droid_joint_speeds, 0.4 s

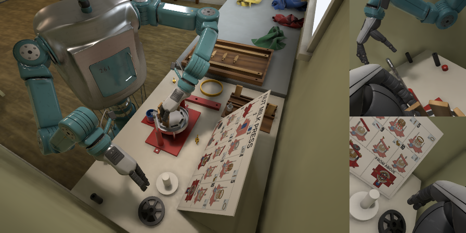R joints 53 23 -19 105 29 -99 16, 587 -218 934, 0 0 -100, 98 17 0, 96, tips 15 -12 123, 21 105 125, 4 106 125. L joints 96 33 -93 94 115 -49 -18, 477 16 921, -26 -16 -95, -30 95 -8, 3, tips 16 -36 124, 21 -54 126, 4 -55 126. Torso joints 242. Base. Camera 862 -243 1482, -49 39 -78, 68 73 -6

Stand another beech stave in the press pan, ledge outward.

[0.00, 0.00, 0.00, 0.00, 0.00, 0.00, 0.00, 0.00, 0.000, 0.000, 0.000, 0.000, 0.000, 0.000, 0.000, 0.000, 0.000, 0.13, -0.10, -0.17, 0.01, -0.12, 0.03, 0.17, 1.00, 0.000, 0.000, 0.000, 0.000, 0.000, 0.000, 0.000, 0.000, 0.000, 0.002, 0.000, 0.000, 0.000]
